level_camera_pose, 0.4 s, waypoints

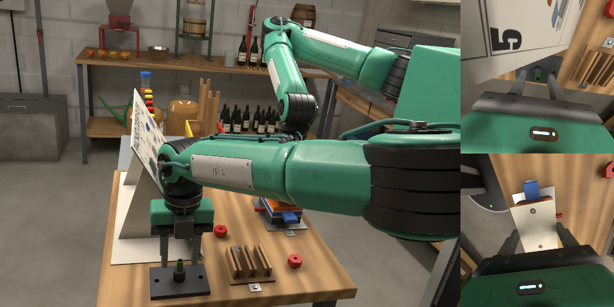R 185 437 849, 0 100 0, -98 0 -22, 79. L -49 471 569, 1 100 -1, 98 -1 22, 46. Camera 529, 4 39 92, 99 -10 0
R546609462500600500402500478079 L488618392501600499598499522046

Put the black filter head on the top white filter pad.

R546613462499600500402499479075 L488625392501600499598499522046
